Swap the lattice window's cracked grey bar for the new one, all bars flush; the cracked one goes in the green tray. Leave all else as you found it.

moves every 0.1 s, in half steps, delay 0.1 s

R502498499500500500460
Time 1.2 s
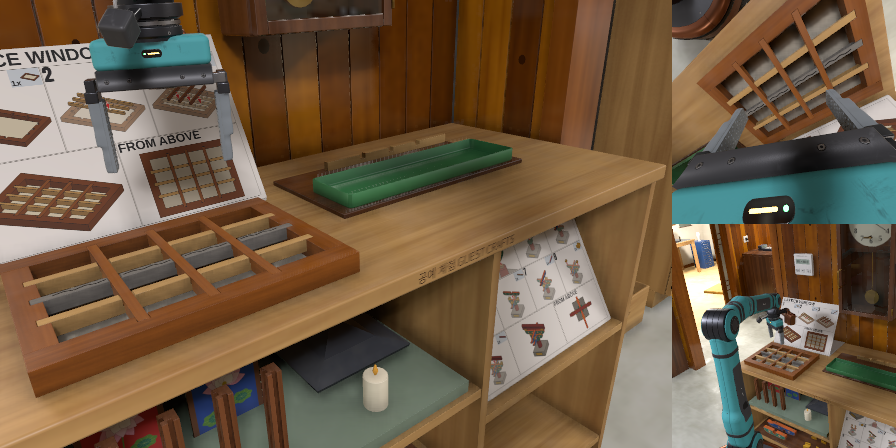C523 R454540390500600500404500474110

R496504493500494500460
R487512487500484500460
R475528476500474500460
R462544468500470500460
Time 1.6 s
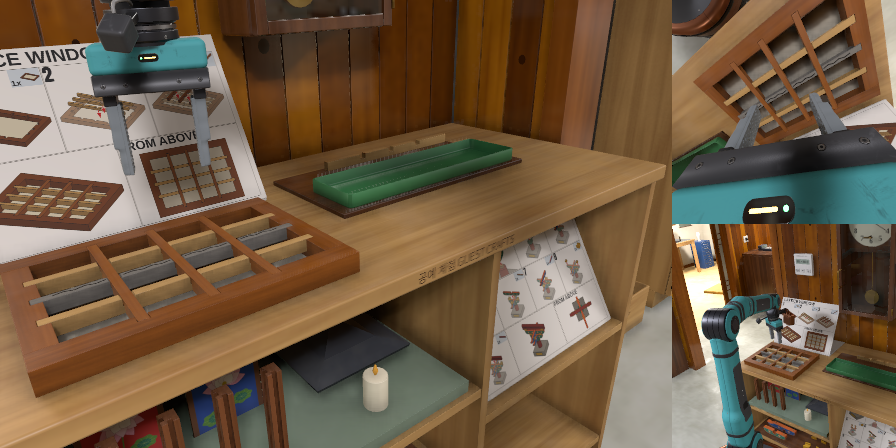C523 R451543387500600500407500464037

R449560459500468500500
R442574455501468502500
R445578457499470503500
R456576462499474503500
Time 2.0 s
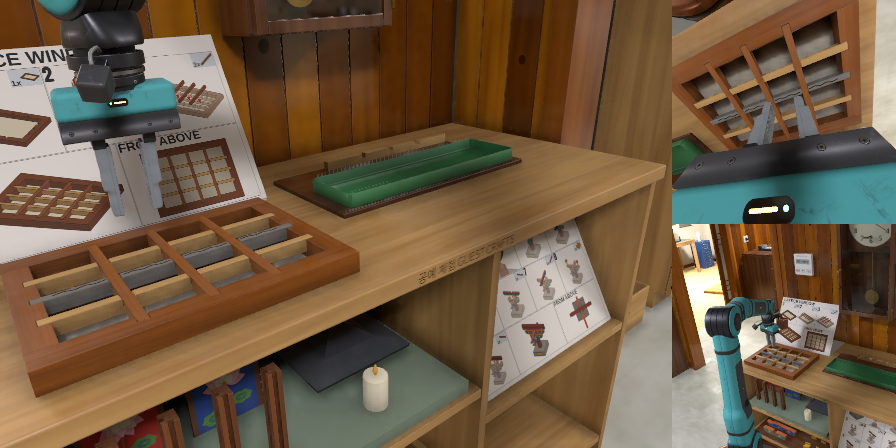C523 R442554381500600500414501449029

R471566474498480501500
R483554482
R493536490500494500500
hold
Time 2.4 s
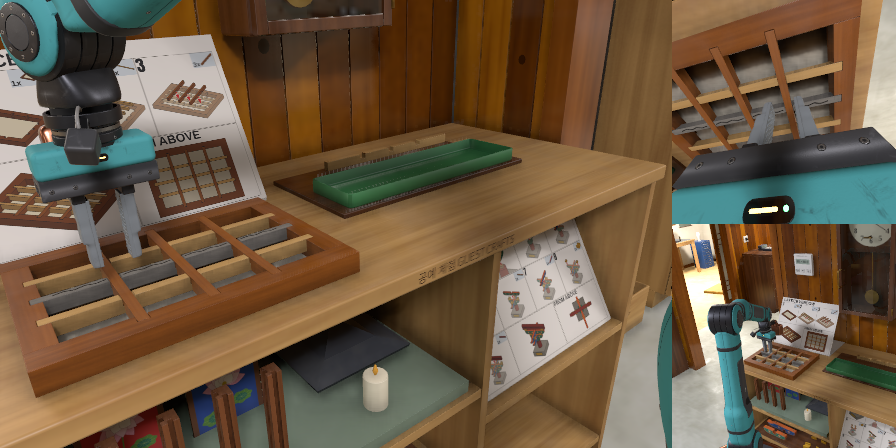C523 R438564378501600500419500442029

R501502497501498502500
R502498499
hold
hold
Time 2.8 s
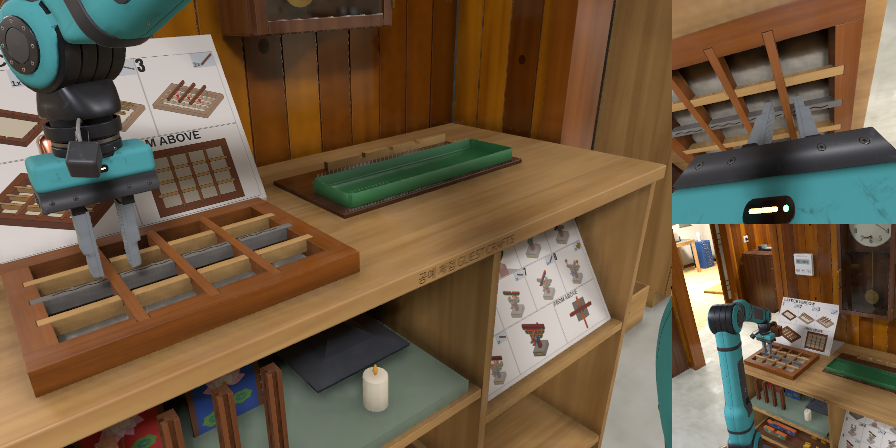C523 R438565377500600500419500441029

hold
hold
R502496499
R503494498
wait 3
R503500501
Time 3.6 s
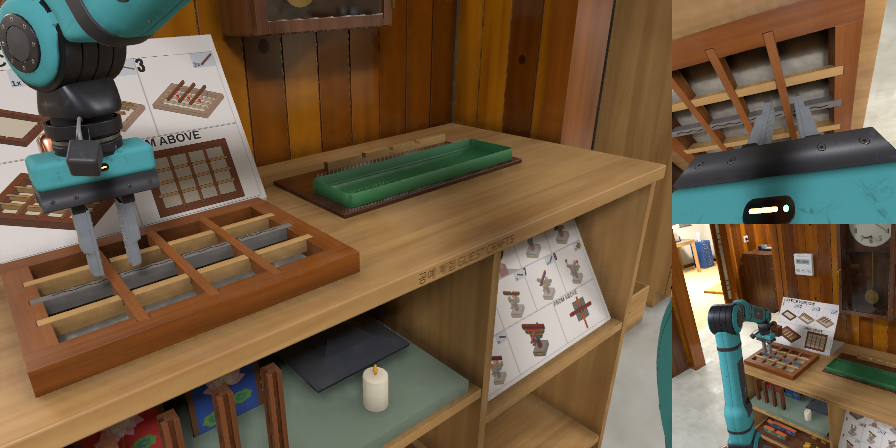C523 R438564377500600500419500441029

R503512501
R501528502
R500538500
R502542499
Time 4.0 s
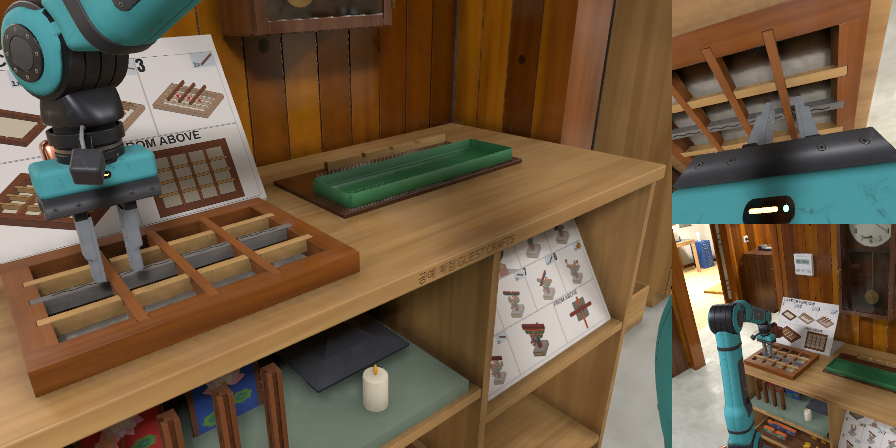C523 R438569378500600500419500441029

R502534499
R502524499
R502512499
hold
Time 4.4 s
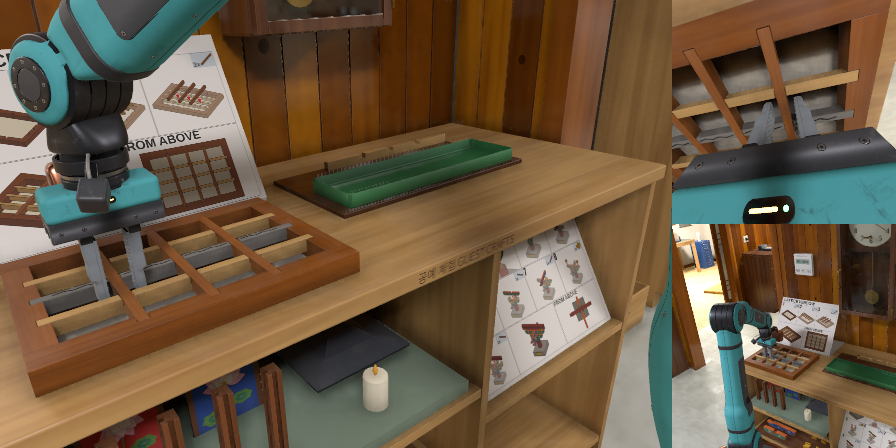C523 R438574378500600500419500441029

hold
hold
R502496499500500500472
hold
hold
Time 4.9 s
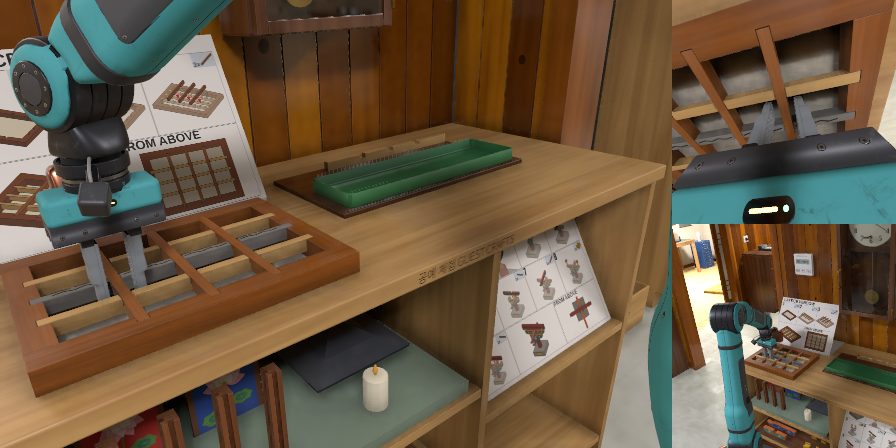C523 R438574378500600500419500441013

hold
hold
R502498499
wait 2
R502488499
R502478499
R502462499
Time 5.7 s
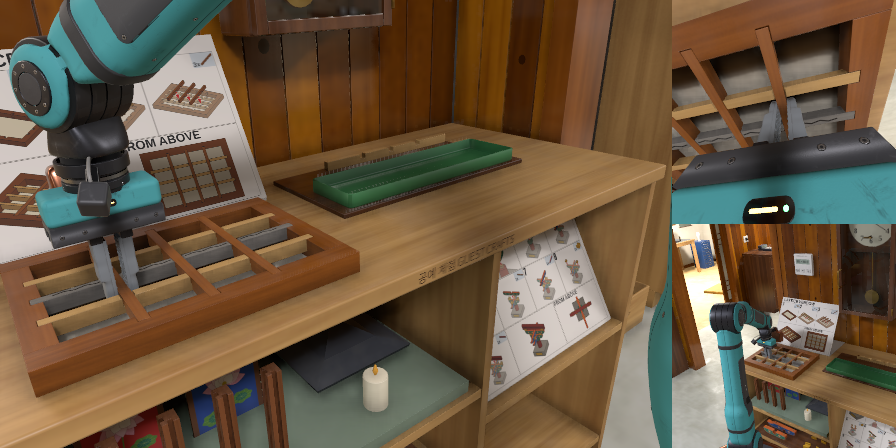C523 R438573378500600500419500441011

R506452501
R517446511
R534446523
R559456543
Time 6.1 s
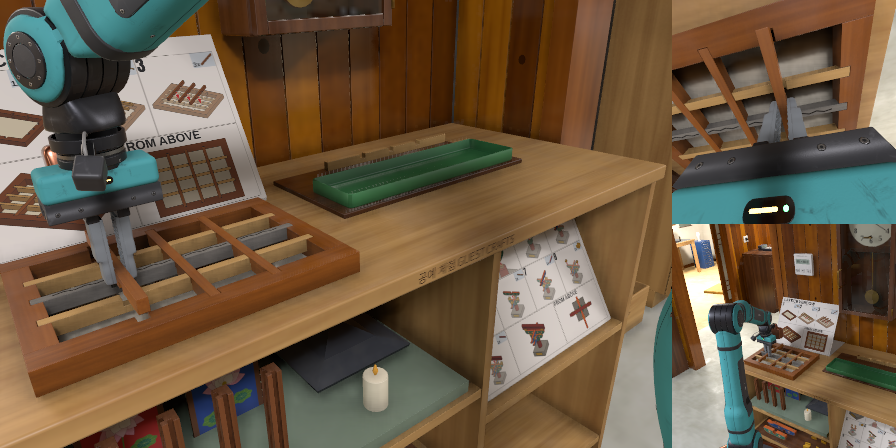C523 R439566379500600500419500441011

R583468558
R598482570
R604490575
R605496577
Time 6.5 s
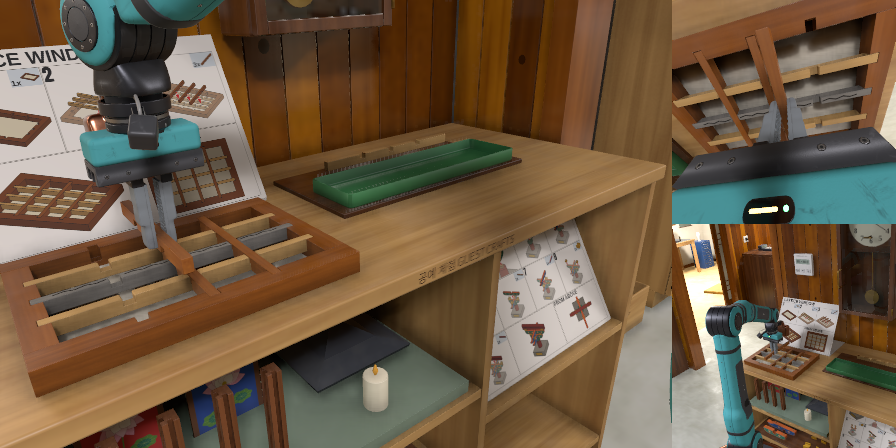C523 R453561388499600500419499441011

R607498576
R607498576
R608498577
R608500577
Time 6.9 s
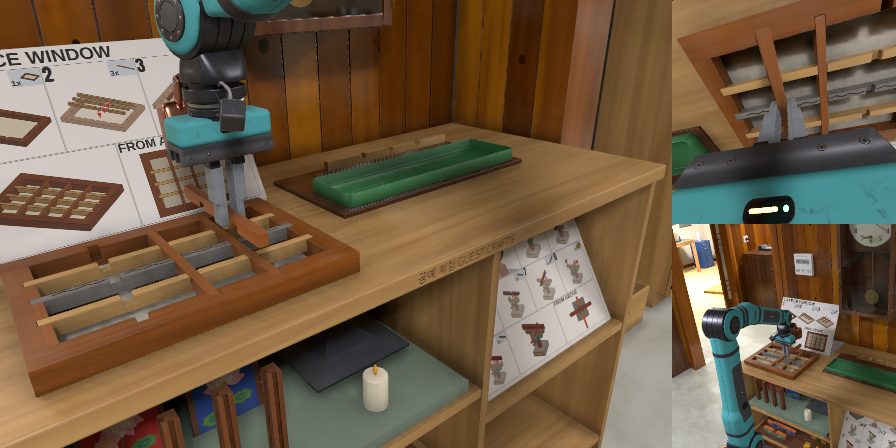C523 R472561403499600500419499441011

R607504576
R600518573
R592534567
R573552553
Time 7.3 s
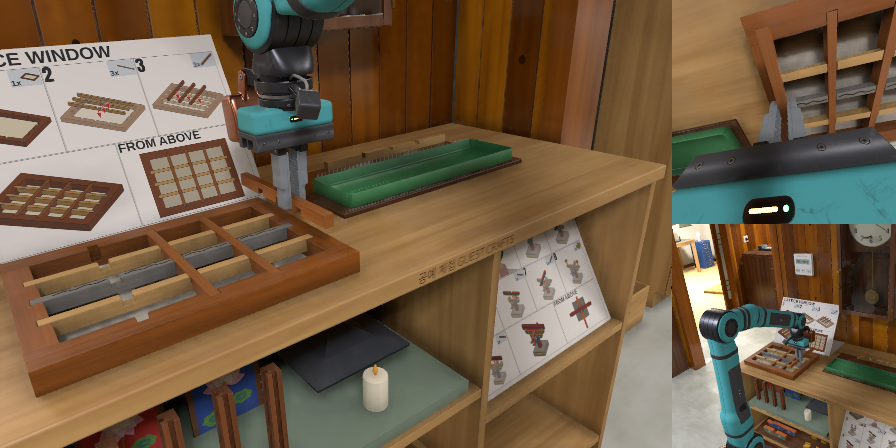C523 R489563416499600500419499441011

R550562536
R529560519
R513550508
R506534501
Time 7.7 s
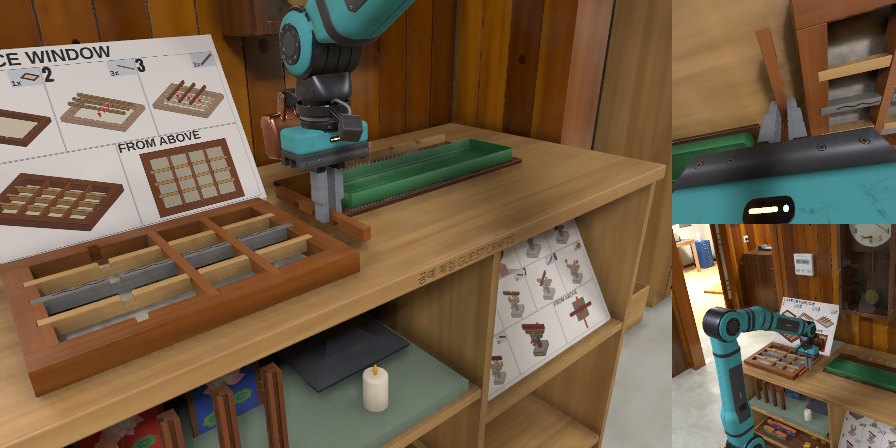C523 R496574421500600500419500441011

R502522499
R502510499
hold
hold
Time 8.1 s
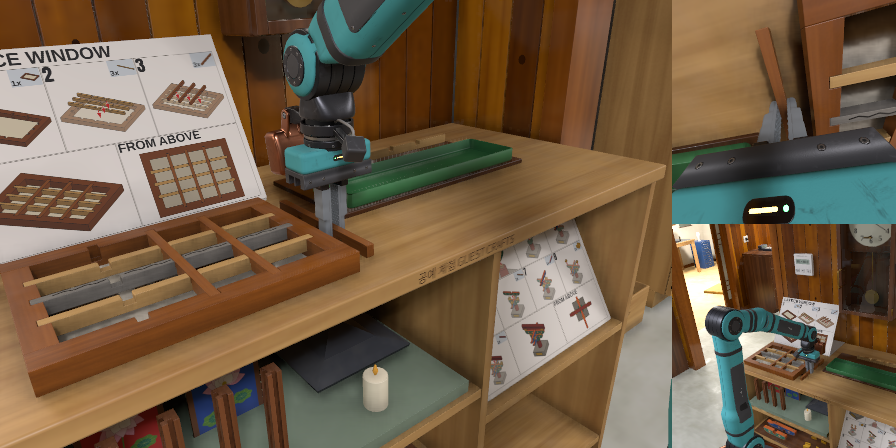C523 R496576421500600500419500441011

R502498499
hold
hold
hold
R502498499500500500517
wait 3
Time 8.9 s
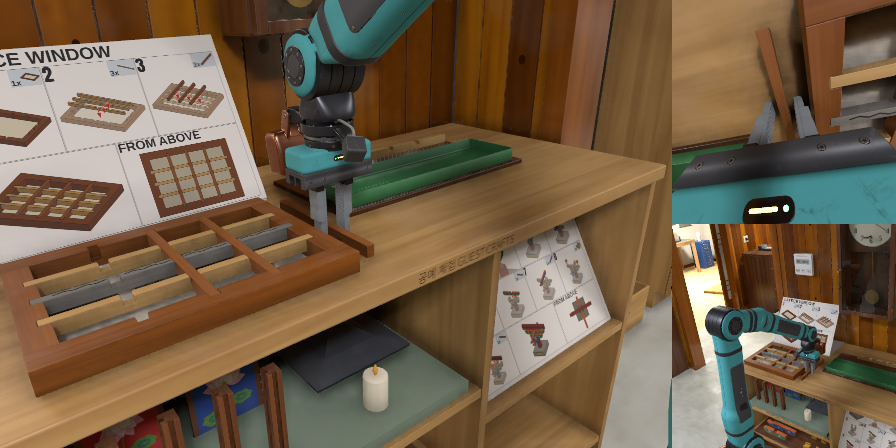C523 R496576421500600500419500441028

hold
R499492498
R499484498
R502472499
R502462499
R494448494
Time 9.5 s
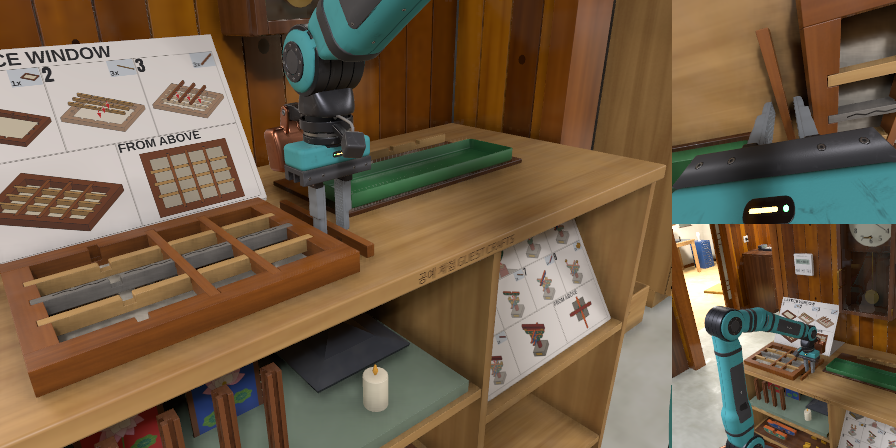C523 R496573421500600500419500441028

R484438487
R460438469
R437446451
R414462434
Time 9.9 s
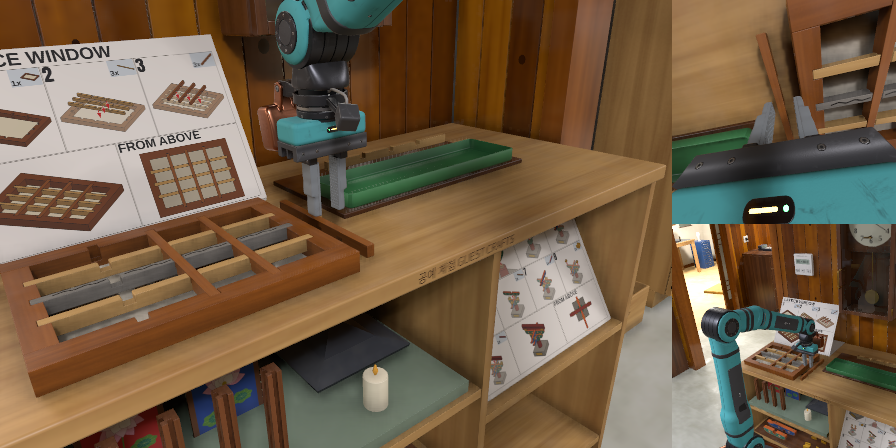C523 R490563417500600500419500441028

R403480425
R398492421
R397496419
R398500421
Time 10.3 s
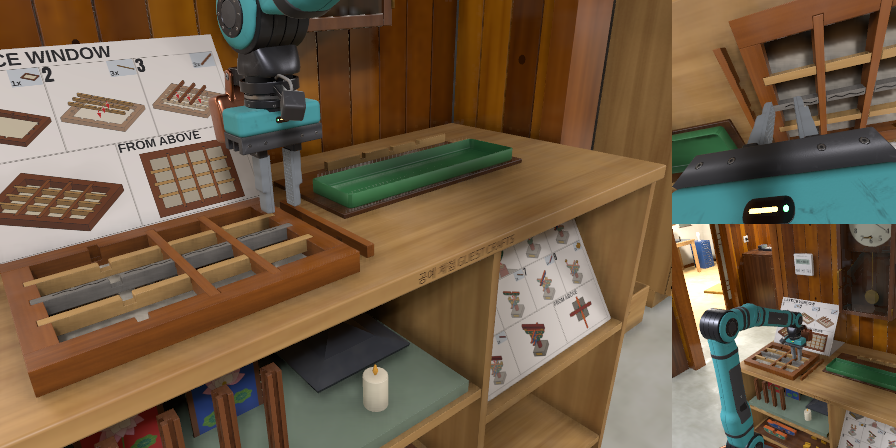C523 R476561406501600501419501441028

R402504423
R412510431
R426518441
R447526456
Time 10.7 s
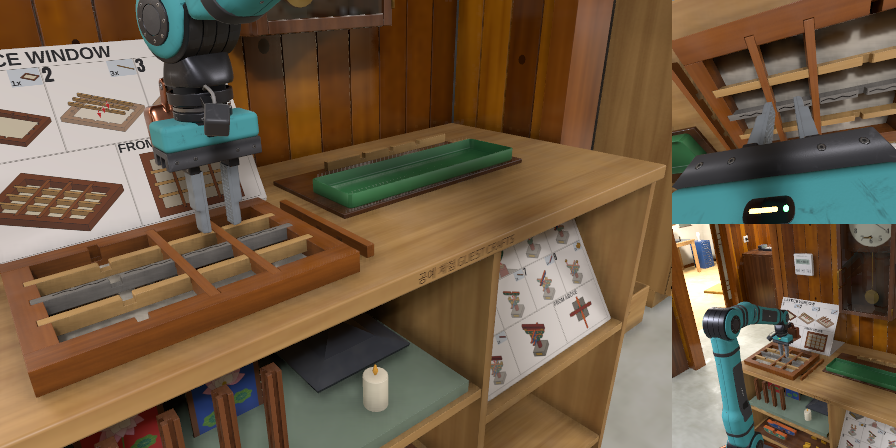C523 R458562392501600501419501441028

R467530471
R484522487
R494512494
hold
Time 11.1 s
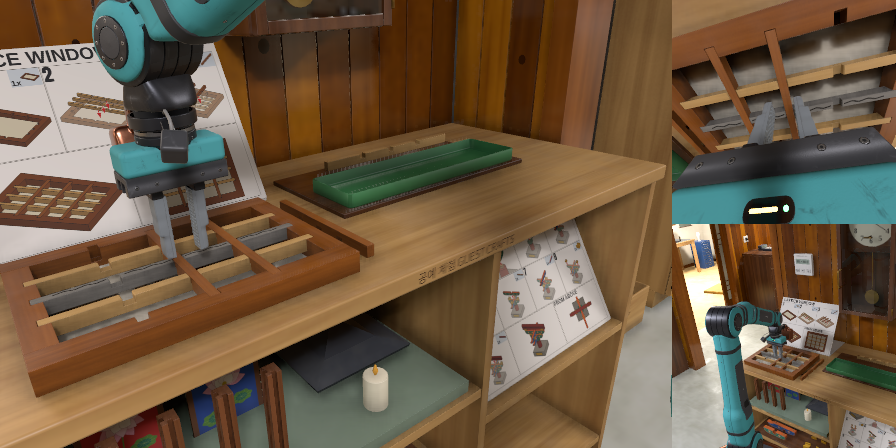C523 R453567389500600500419500441028

hold
hold
R502508499
R501520497
R501530497
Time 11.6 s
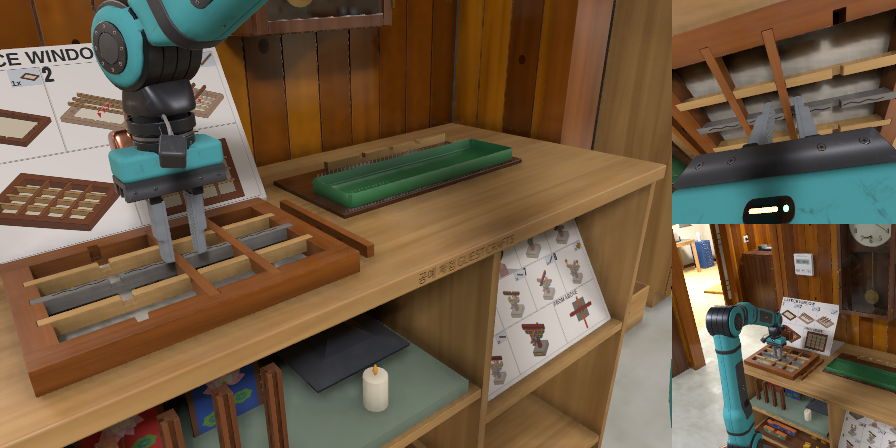C523 R453568389500600500419500441028

R501532497
R503526498
R502518499
hold
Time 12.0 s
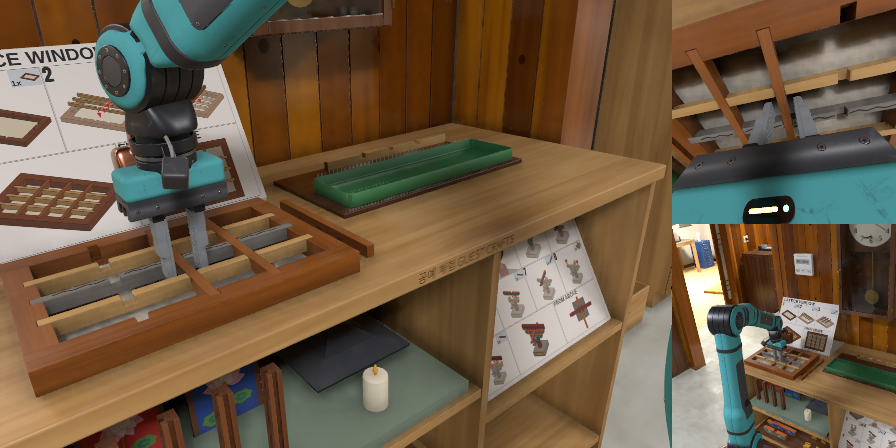C523 R453573388500600500419500441028

hold
hold
hold
R502498499500500500472
hold
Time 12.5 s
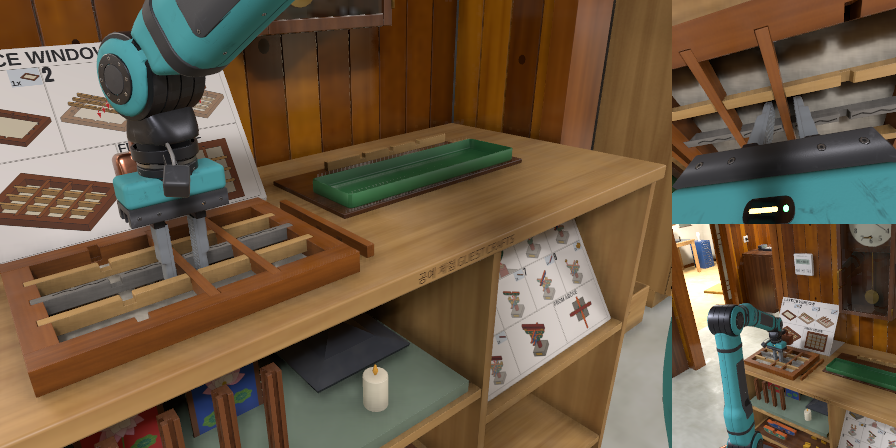C523 R453574388500600500419500441022

hold
hold
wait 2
R502490499
R502478499
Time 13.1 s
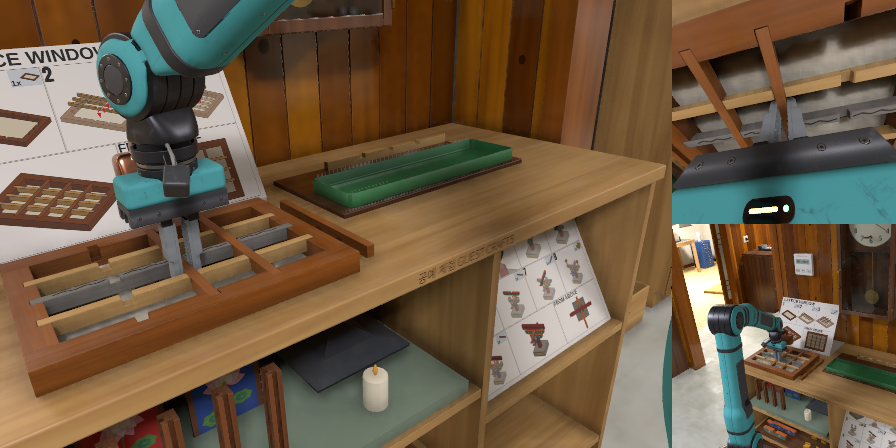C523 R453574388500600500419500441011

R502462499
R506452501
R517444511
R534446523
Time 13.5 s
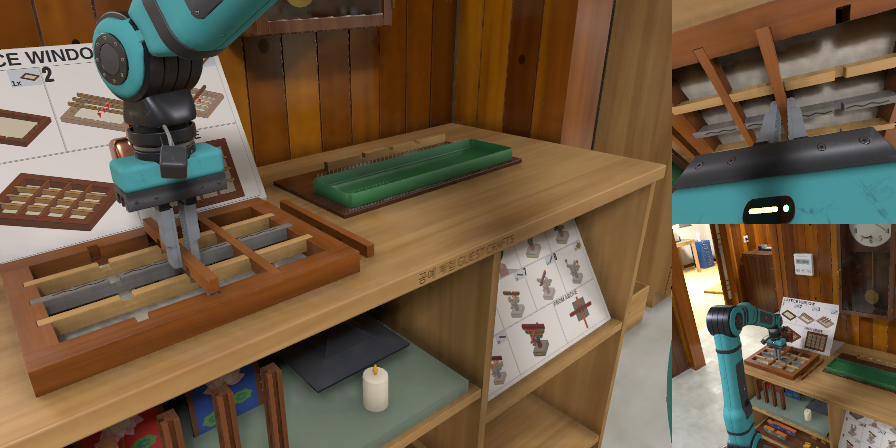C523 R454567389500600500419500441011

R562456543
R584470559
R599482571
R604490575
